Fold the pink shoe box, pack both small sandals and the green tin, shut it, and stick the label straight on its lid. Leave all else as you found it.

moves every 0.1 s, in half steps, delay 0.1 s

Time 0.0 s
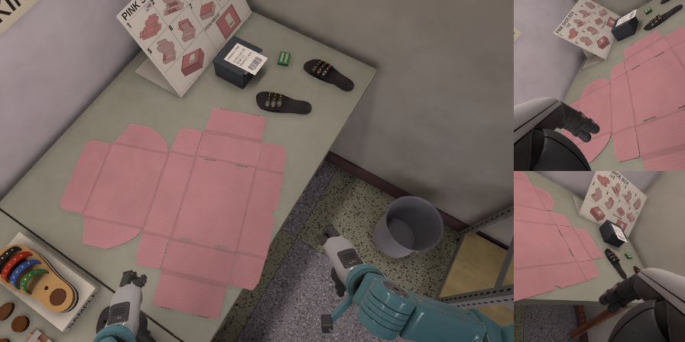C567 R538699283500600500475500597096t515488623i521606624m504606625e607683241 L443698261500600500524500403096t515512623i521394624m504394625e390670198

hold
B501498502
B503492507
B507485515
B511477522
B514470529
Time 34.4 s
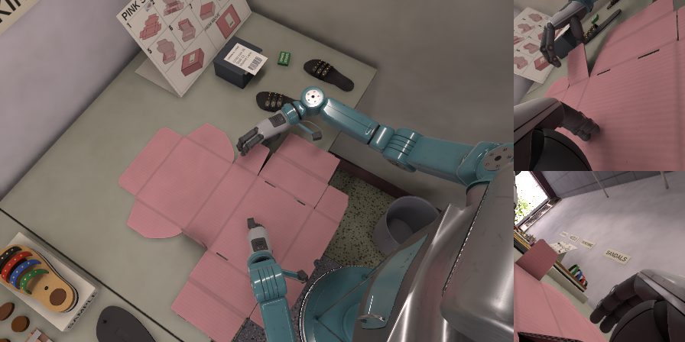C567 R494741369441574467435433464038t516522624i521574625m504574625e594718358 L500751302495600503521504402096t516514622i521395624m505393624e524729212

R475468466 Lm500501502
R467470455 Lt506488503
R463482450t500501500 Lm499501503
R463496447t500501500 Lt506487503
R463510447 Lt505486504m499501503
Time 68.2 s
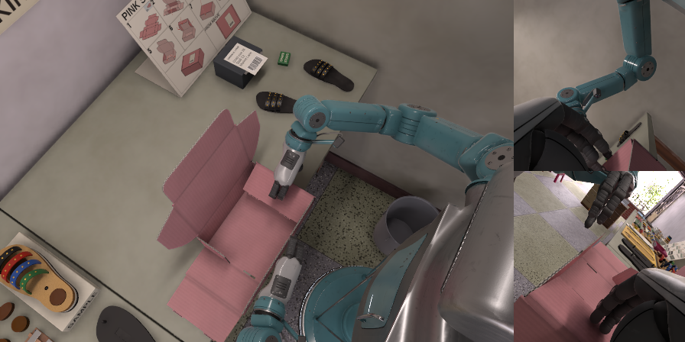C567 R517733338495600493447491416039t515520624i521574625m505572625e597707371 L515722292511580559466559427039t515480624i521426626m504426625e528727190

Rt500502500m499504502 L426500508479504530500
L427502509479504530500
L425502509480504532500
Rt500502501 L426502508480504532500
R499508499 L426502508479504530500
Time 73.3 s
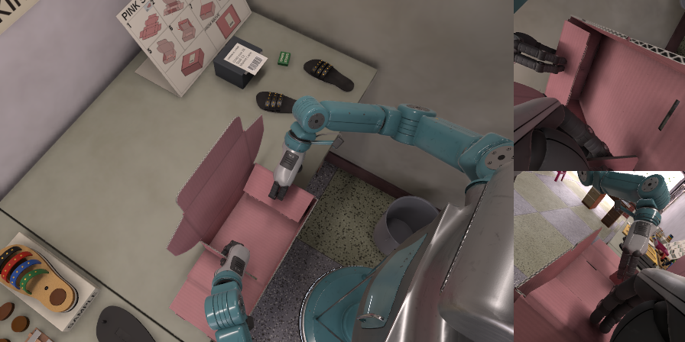C567 R517734339496600494447492415038t515521624i521574625m505573625e596708370 L479743293459588523452500413000t513460624i521449625m503447624e509719199

R487544509506498500500m500499500 L510510502503494503500
R488542508506500500500 L510512502503492503500
R491540505506500500500m499500500 L507508507501484501500
R491540505507500502500t500500499m499501500 L508506515499476499500
R491540505507500502500 L508504517497470497500
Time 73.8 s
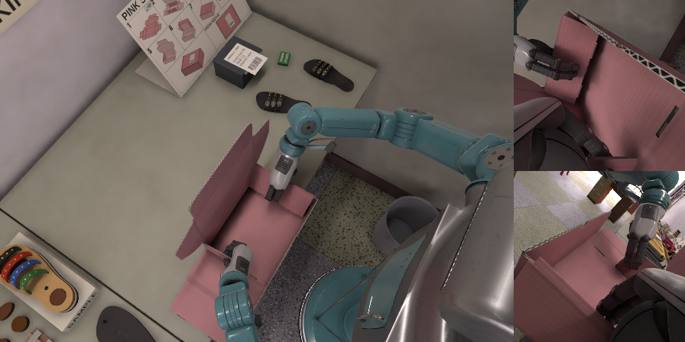C567 R515744341496600498448497415036t515522624i521574625m504572625e595710368 L481744294454587520460501408000t513460624i521449625m504448624e513723200

R493538507507500502500t500499500m500501500 L506504519499468496500
R496524504 L505504520499470496500
Rt500499501 L505504520499470496500
L503504521499470493500
L503504519499472493500
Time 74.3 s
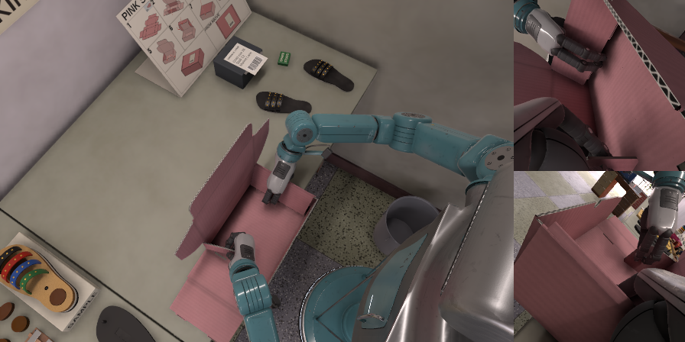C567 R513750341495600502448499414038t515520624i521574625m504574625e595711367 L482744299453588509484501401000t513460624i521449625m504448624e518726208

L502508511499482496500
L501514504
L500518500
L501522499
hold
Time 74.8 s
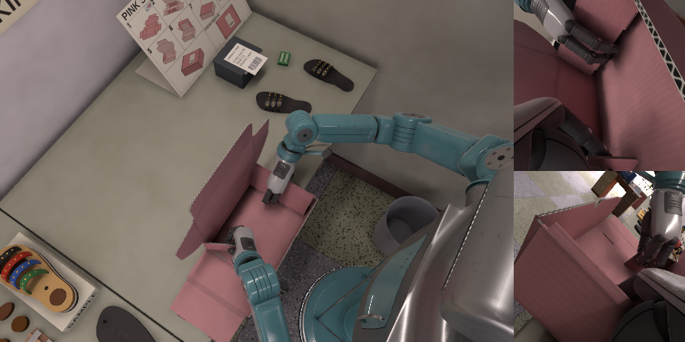C567 R513750341495600502448499414039t515520625i521574625m504574625e595711367 L483744301454589503497502400000t513460624i520449625m504448624e522728213

Lt507463479
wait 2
R501504504503500497500t500506500m500495500
R501504507
R502506509503500497500t500506500m501500500
R504506510504500496500t501507498i500495499m500497499
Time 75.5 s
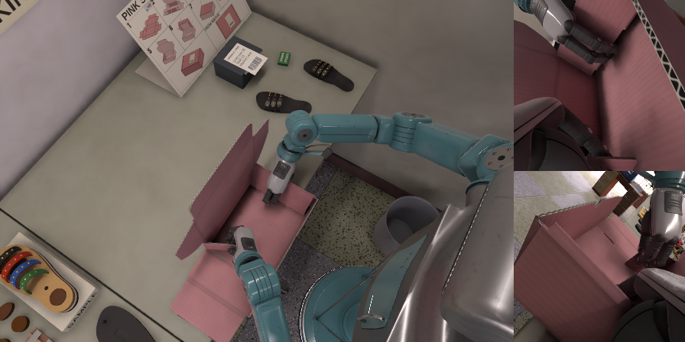C567 R513750342495600502448500414035t515523625i521575625m504572626e595710367 L483745301454589503497502400000t512460623i520449625m504448624e522728213

R504508510t502521494i499483497m500491497
R505508512506500497500t503533486i499472492m500484494
R506508513506500497500t504535485i499470491m501483494
R506508513t504534485m501482494
R506506513503500503500i500473492m501482493
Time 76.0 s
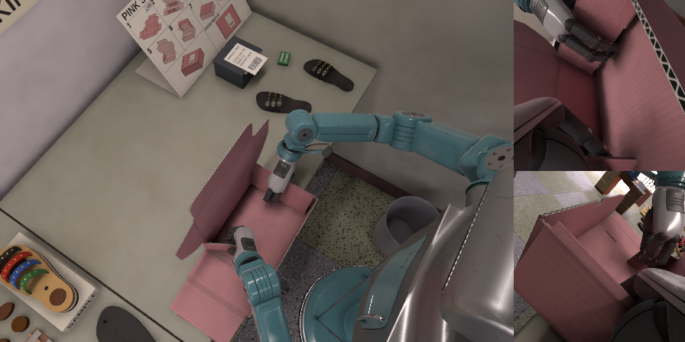C567 R514750343497600504449502414028t515530623i521574625m504572626e595710367 L483745301454589504497503400000t512460623i520449625m504448624e522728213

R508504515501500510500
R509500513499500514500
R509496513498498515500t503530486
R508494512496498517500t503529487m499482493
R505492512496498517500m500479491
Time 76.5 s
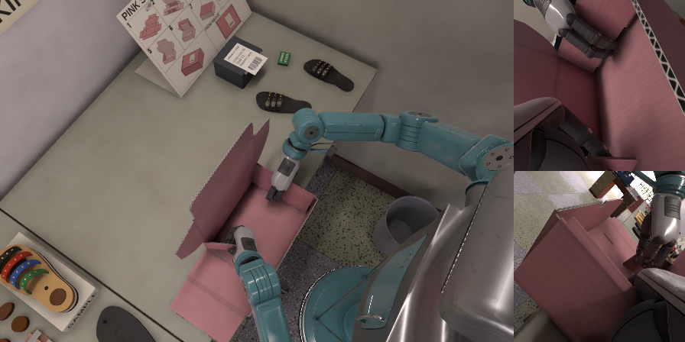C567 R515750344486599501449494414024t516534622i522574625m505574627e602712368 L483745301454589504497503400000t512460623i520449625m504448624e522728213

R502492509
R501492507500500506500t503527488i498469490m500478491
hold
hold
R496496504503502494500t503528487
